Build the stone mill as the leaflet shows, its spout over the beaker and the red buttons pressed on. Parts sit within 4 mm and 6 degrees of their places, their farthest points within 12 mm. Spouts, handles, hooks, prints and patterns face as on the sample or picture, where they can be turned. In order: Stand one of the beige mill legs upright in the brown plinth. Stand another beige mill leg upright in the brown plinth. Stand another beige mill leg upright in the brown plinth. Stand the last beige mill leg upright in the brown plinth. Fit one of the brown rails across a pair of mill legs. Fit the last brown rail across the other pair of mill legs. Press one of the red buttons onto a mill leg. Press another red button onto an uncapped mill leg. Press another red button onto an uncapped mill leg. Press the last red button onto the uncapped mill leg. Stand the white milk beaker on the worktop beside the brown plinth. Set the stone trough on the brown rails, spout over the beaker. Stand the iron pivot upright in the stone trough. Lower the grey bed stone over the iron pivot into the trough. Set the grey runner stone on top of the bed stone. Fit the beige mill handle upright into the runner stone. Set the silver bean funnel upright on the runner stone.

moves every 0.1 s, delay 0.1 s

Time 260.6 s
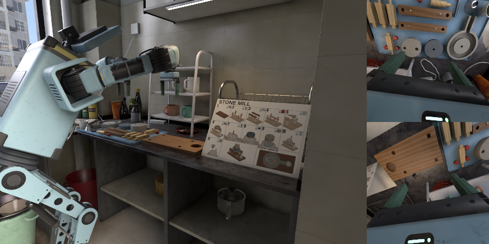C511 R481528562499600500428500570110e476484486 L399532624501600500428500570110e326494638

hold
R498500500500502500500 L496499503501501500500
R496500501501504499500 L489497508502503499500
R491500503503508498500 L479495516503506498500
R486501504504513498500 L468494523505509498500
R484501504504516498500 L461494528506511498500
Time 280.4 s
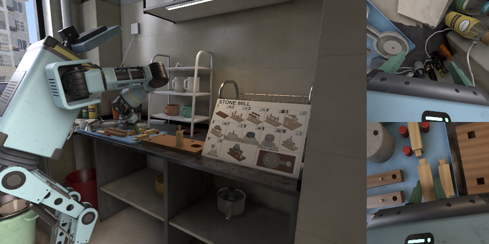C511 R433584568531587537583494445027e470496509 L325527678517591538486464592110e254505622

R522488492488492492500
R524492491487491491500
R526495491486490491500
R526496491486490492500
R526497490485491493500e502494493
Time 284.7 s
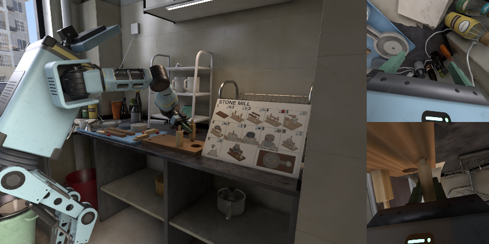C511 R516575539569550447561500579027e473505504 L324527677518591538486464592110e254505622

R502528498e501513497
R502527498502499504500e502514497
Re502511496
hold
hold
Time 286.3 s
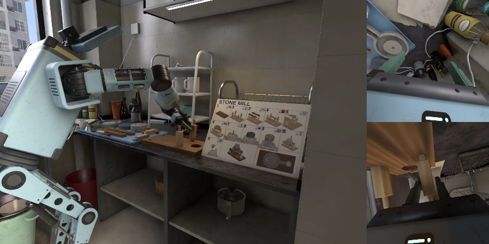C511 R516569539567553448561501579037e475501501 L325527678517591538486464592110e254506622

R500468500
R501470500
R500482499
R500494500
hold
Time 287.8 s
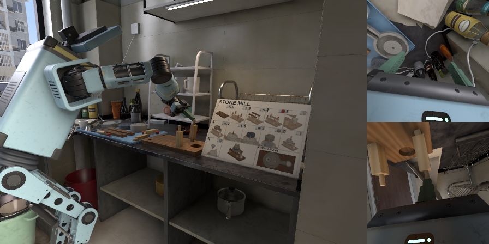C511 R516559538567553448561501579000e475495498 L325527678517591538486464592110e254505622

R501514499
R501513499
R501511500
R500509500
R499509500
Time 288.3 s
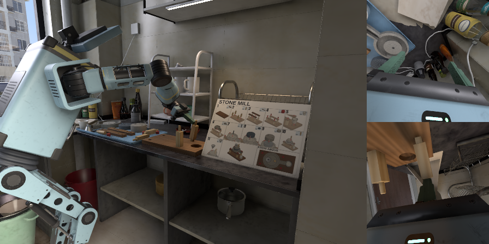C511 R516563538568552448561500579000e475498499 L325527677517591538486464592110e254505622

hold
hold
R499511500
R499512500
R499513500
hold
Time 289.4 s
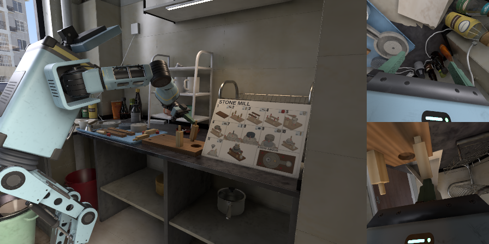C511 R517563538569550447561499579000e475499500 L325527677518591538486464592110e254505622

hold
hold
R498518500
R498520499
hold
hold
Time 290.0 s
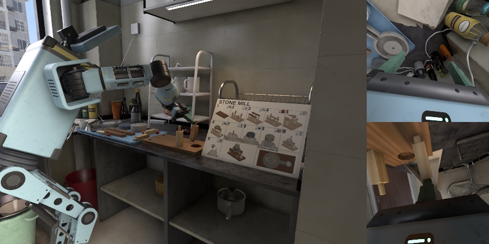C511 R517563538569549447561499579000e475499500 L325527677518591538486464592110e254505622

hold
R498511501501499505500
R498504501501500504540
R499502500502500503540
R500502500502500502540
hold
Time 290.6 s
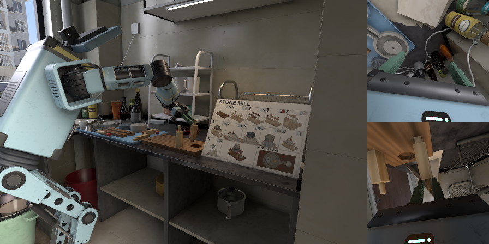C511 R516563538568551447561500579037e475498499 L325527678517591538486464592110e254506622

hold
hold
R500501500
R500504499502500503500
R501508499504499506500
R502512498506499509500
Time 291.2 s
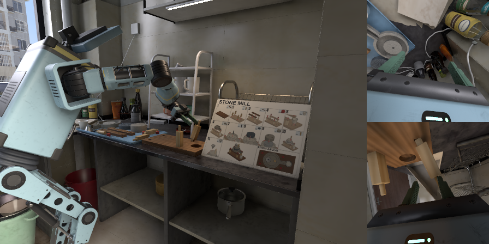C511 R516565538566554449561500579048e476498497 L325527678517591538486464592110e254505622

R502516498508500512500
R502519497509500513500e505501483
R502518498509499513500
R502517498509499513500
R502516498508499513500
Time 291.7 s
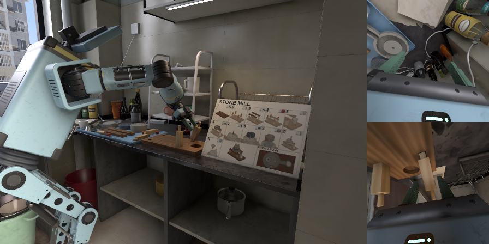C511 R517573537552575460560501580048e479500489 L325527678517591538486464592110e254505622

R501513498507499511500
R501509499505500507500
R501504500503500503500
hold
hold
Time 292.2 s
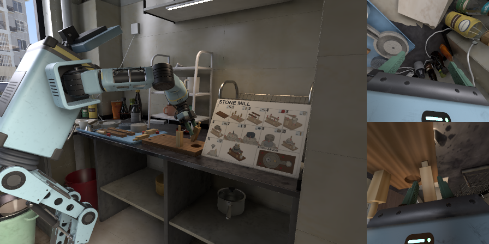C511 R518578537541585468559501580048e480502484 L325527678517591538486464592110e254505622

R500500500500500500460
R500500500500500500460
R500500500500500500460
R500500500500500500471
hold
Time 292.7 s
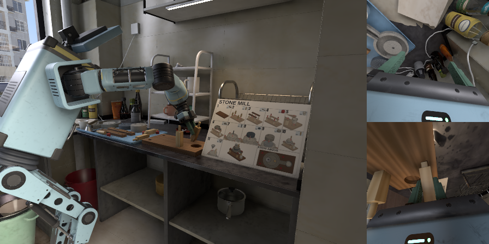C511 R518578537541585468559501581027e480502484 L325527678517591538486464592110e254505622

hold
R498500500497500498500
R497499501495500494500
R495498503492500491500
R494498504490500489500
R493498505490499487500
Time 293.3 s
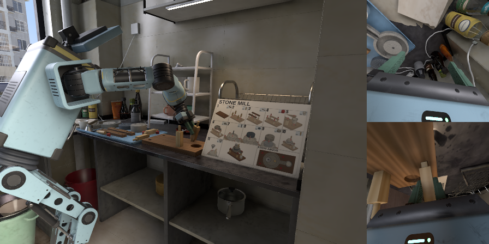C511 R517578538550577461559502580027e478502491 L325527678517591538486464592110e254505622

R492499505490499488500
R493501505492500490500
R495503504495500493500
R496506502
R498510501499500500500
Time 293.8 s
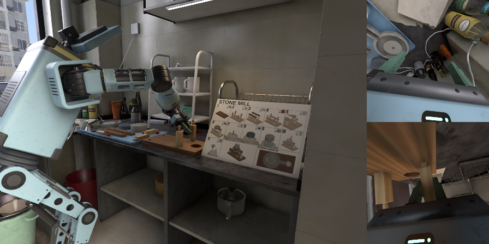C511 R514577539565559452559502581027e475504500 L325527678517591538486464592110e254505622

R498511501
R498510500
hold
R499508500
R499507500501500503500
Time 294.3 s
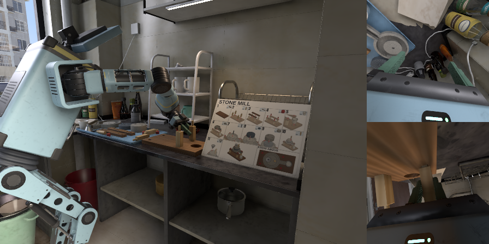C511 R514579539565558451559502581027e475506502 L325527677517591538486464592110e254505622

hold
R499507500
R499510500
R499513500501500503500
R499515500
R499514499502499503500
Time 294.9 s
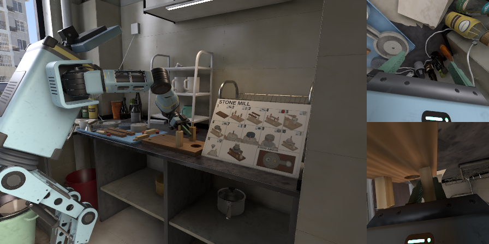C511 R514580539565558451560502580027e475507502 L325527677517591538486464592110e254505622

R499514499
hold
hold
R499509500
R499504499500500504519
hold
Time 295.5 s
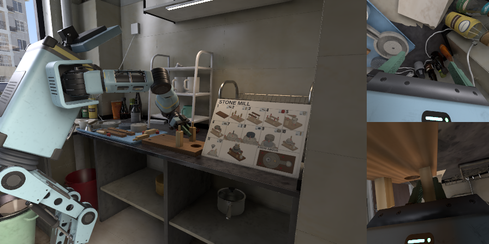C511 R514581539564559452559502581030e475506501 L325527678517591538486464592110e254506622

R499503500
hold
R499499500
R498497502
R495493504
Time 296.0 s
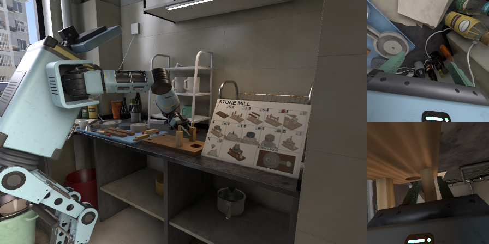C511 R514581539563561452559503580046e475506501 L325527678517591538486464592110e254505622

R489486508
R484480512501500500500
R480479514503501500500
R479482512506502499500
R479489510510504499500
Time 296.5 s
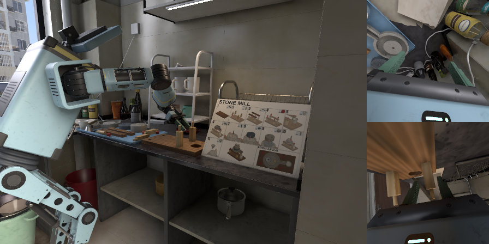C511 R505571545563563454560498580046e474501502 L325527678517591538486464592110e254505622

R480496507513505499491
R480500505516506499500e503496492
R480502505517507499500e503496491
R481502505516508499500
R481503505516508500500
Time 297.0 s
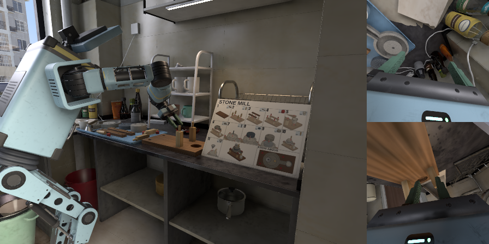C511 R494571549560573466569475568037e475499498 L325527678517591538486464592110e254505622

R481503504516508500500
R480502504516508500500
R480502505516508501500
R480502506516508501500
R481502505516508501500
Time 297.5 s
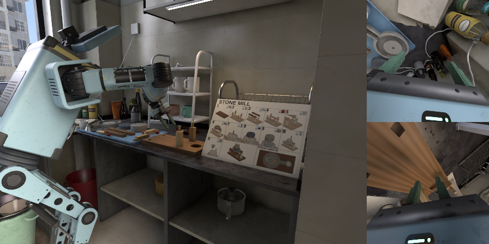C511 R482572551555581481578458546037e477501493 L325527678517591538486464592110e254505622

R481502504516509502500
R480502505515509503500
R480502505515509503500
R480502505515509503500
R481502505515510503500
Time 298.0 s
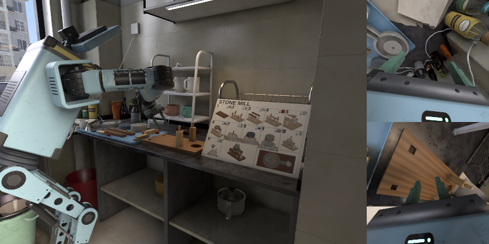C511 R471573554549587497586452518037e479504489 L325527678517591538486464592110e254505622

R481502505515510503500e501504497
R480503505515509504500
R480503505514509505500
R480502505514510505500
R480502505514510505500
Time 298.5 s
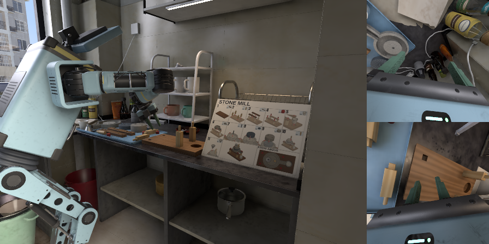C511 R460574557543589513590458488037e479507487 L325527678517591538486464592110e254506622

R480503505514510506500
R481503505514510506500
R481504505514510507500
R480504505514509507500
R481505505513509507500e500510498
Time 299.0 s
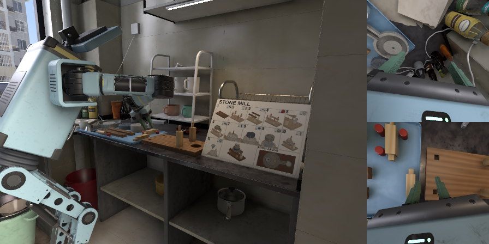C511 R449576559536588529589476461037e479514486 L325527678517591538486464592110e254506622

R482506504513510508500
R484507504512509508500
R488507504510507507500
R491506503508506505500
R494505501505504503500
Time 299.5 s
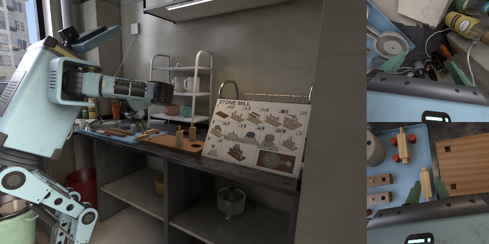C511 R441579561530586542583497445037e479521484 L325527678517591538486464592110e254505622

R497503501
R499501501501500500500
R500501500
hold
hold
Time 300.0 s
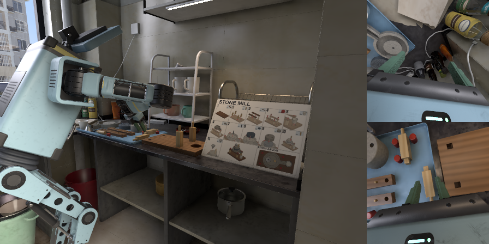C511 R440580562530585543582500443037e479523484 L325527678517591538486464592110e254505622

hold
R499504500
R499509501499501501500
R498515501
R498519502499501501500
R498516502499501501500e498505505
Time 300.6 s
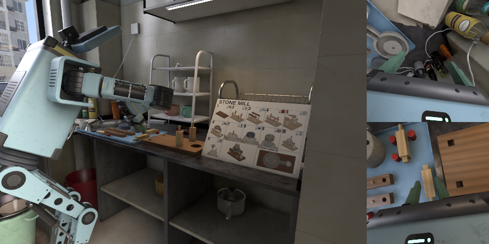C511 R440585562530586542582500443037e478527485 L325527678517591538486464592110e254505622

R498511501499501501500
R497505502499500501500
R496503503
R497503502
R499505501
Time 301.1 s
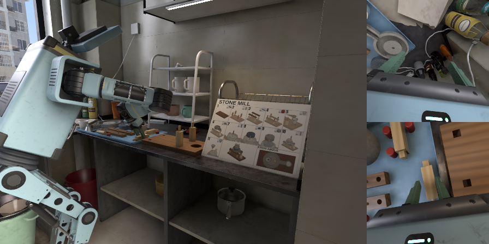C511 R438590563529587540581500442037e477528488 L325527678517591538486464592110e254505622

R500508500
R500510500
R500508499
R500504500
hold
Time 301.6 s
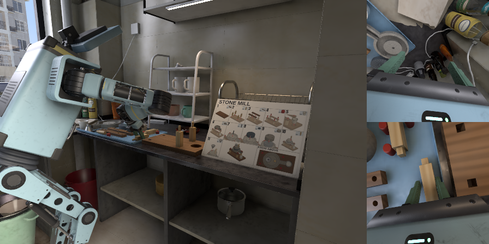C511 R438593563529587541581500442037e476530488 L325527678517591538486464592110e254505622

hold
R500503500500500500495
hold
hold
hold
R501503499499500500468
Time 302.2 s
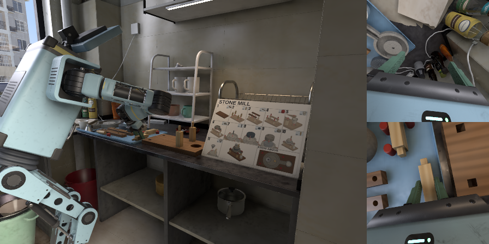C511 R438593563529586541581500442033e476530488 L325527678517591538486464592110e254505622

hold
R501503499
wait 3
R501499499
R501493499
R501483500499499499500
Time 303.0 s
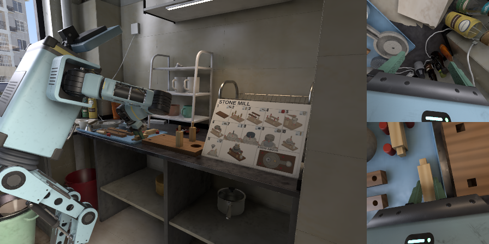C511 R438592563529587540581500442027e477529488 L325527678517591538486464592110e254505622

R500476500497498498500
R500478499494496496500e502481510
R501483498491494494500e500479515
R502489497488492492500
R504493496487491492500
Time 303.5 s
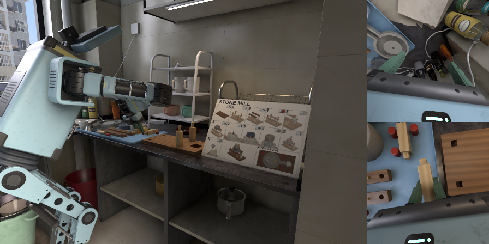C511 R439582562534589532586485451027e477520493 L325527678517591538486464592110e254505622

R504495495486490492500
R504495495486490492500
R504496495486490492500
R506496495486491493500
R506496494485491494500
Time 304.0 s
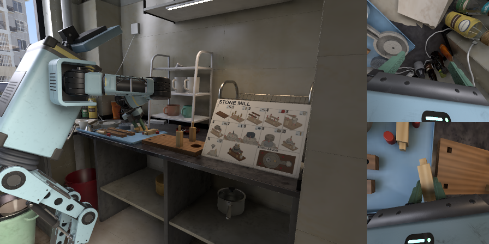C511 R442579559542589515589462475027e475514501 L325527678517591538486464592110e254505622

R505497494485491494500
R505497494485491494500
R506497494485490494500
R506497494485490495500e495489511
R506497494485491496500e493482513
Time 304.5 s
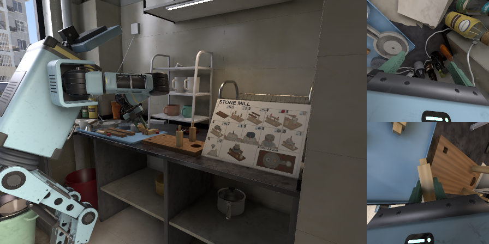C511 R445578556551586498586449505027e472509507 L325527678517591538486464592110e254506622

R506497494484491496500e491479515
R505497494484491497500e492483512
R505498493484491497500e491483512
R506498494484492497500e490483514 Le500501500
R506499494483492498500e491491512
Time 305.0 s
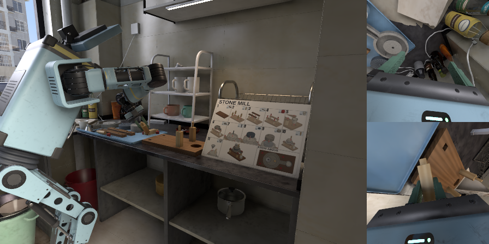C511 R448576552558579482579450535027e467499515 L325527678517591538486464592110e254505622

R506497494483492498500 Le500502500
R506497494484492498500
R505499493483492499500e490491512
R506496495483492499500e487483514
R505498494483493500500e489492512
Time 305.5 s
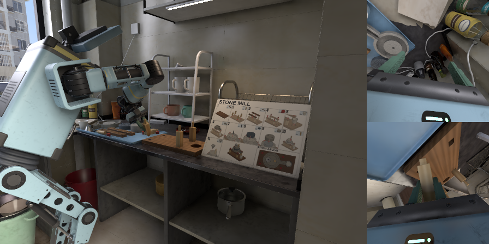C511 R452575549564569467570464561027e462495521 L325527678517591538486464592110e254505622

R506498493483494500500
R506497494483494500500
R505498494483494500500
R505498495483494501500e491498510
R505499495484495501500e487494511
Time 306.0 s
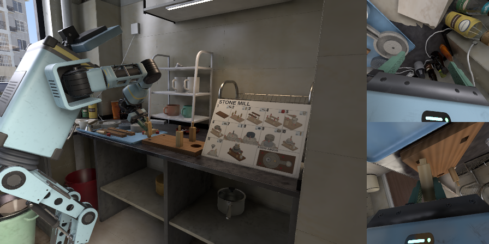C511 R455574546568557454562488577027e458495526 L325527678517591538486464592110e254505622

R504499496487496501500e489495510
R502499497491497501500e495499505
R502499498496498500500
hold
R500500499499500500500
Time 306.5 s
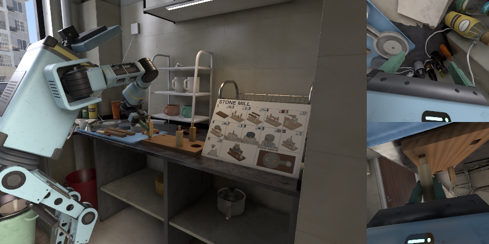C511 R457573544570551450558500581027e455493528 L325527678517591538486464592110e254505622

hold
hold
hold
R500503500500501500500
R499506500
R499509500
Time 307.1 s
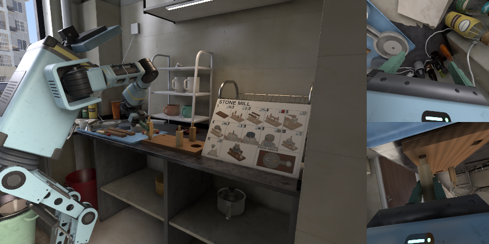C511 R456574544569550448559501580027e455495529 L325527678517591538486464592110e254505622

R500510500
R500511500500500501500
R501513499
R501515499
R501516498
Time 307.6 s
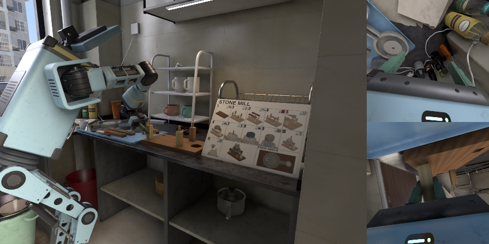C511 R456579544570550448559501580027e455498530 L325527678517591538486464592110e254505622

R501514498501500502500
R501515498
hold
hold
R500509499
R500504500501500503519
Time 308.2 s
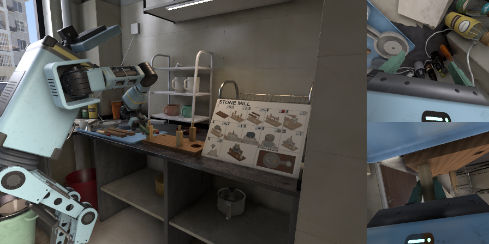C511 R456579544570549448559500581027e455499530 L325527677517591538486464592110e254505622

R499503500
hold
hold
hold
R498497502
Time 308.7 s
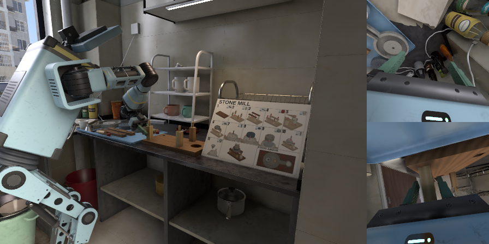C511 R456580544569551449559501580046e455499530 L325527678517591538486464592110e254505622

R494493505
R488487509
R484483513
R483482516499499503500e483482511 Le500501500
R485484517498498506500e482479510
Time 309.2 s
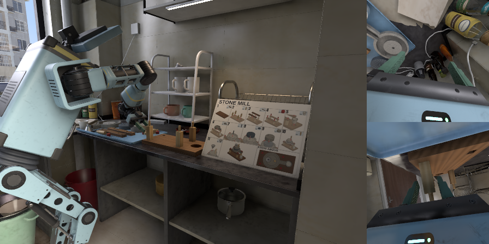C511 R450574549568552449559502581046e450494533 L325527678517591538486464592110e254505622

R490490516497496510500
R496497516496493513494
R500501515495492515500
R501503515495492515500
R501503515496492515500
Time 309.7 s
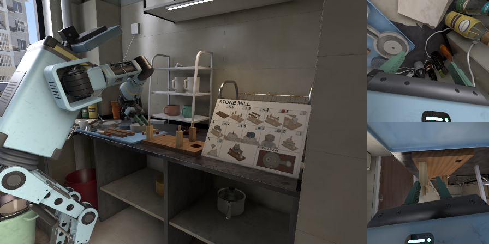C511 R447570558561563452548520586040e450491533 L325527678517591538486464592110e254505622

R501502515497491515500
R501502515497490515500
R501503515497490514500
R501503515498490514500
R501503514498489514500
